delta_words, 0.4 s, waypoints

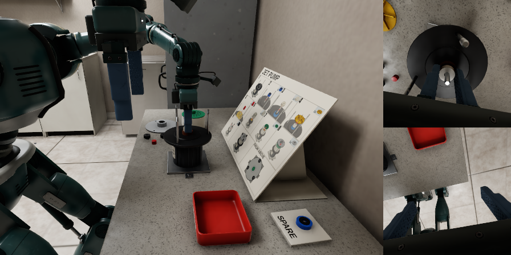R -91 100 345, 0 100 1, 7 1 -100, 110. L -10 276 649, 1 100 0, 8 0 -100, 26. Base. Camera 404, 0 40 92, 100 0 0

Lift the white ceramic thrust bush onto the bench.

R right 0 tipaway 0 L up 14 tipaway 0 close 25 B500500500
